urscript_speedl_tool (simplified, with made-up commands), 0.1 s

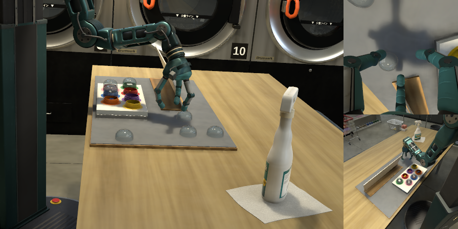R 48 492 1630, -1 100 1, -76 -1 65, 66, tips 0 -41 152, 36 21 152, -35 20 152. Base. Camera 560, 2 31 95, 100 -8 0

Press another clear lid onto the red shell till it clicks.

speedl(in_tool([-0.116, -0.015, -0.008, 0.00, 0.01, 0.42]), a=5)
rq_move(141)
set_thumb([0.000, 0.000, 0.000])
set_index([0.000, 0.000, 0.000])
set_middle([0.000, 0.000, 0.000])
set_base([0.000, 0.000, 0.00])
